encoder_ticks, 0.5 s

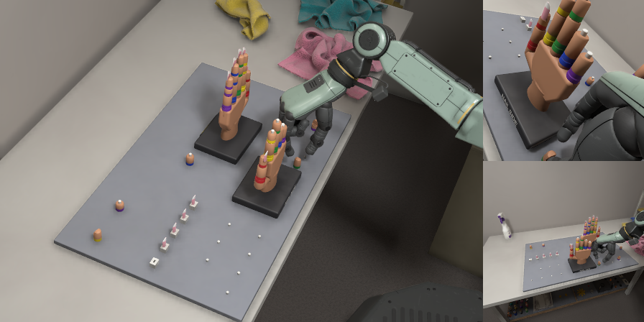R joints 33 -6 106 33 -81 -49, 465 -100 63, -4 12 -99, 94 33 0, 11, tips 20 35 148, 21 78 150, 8 52 89, -13 48 79. Torso joints 660. Base. Camera 523 1120 1154, 3 -73 -69, -98 -14 10
2425,1984,3250,2421,1121,1486,11,20,35,148,21,78,150,8,52,89,-13,48,79,660,0,0,2048

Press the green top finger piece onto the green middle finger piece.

2424,1983,3234,2421,1136,1479,11,20,35,148,20,78,150,8,52,89,-13,48,79,660,0,0,2048
